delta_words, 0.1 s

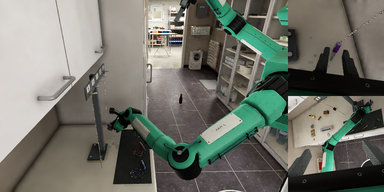R 165 -10 896, -47 73 -49, -5 53 85, 110. L -195 592 859, -66 61 43, 31 -30 90, 27. Camera 671, 0 42 91, 100 0 0

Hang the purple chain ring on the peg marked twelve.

R right 0 L left 1 down 1 open 9
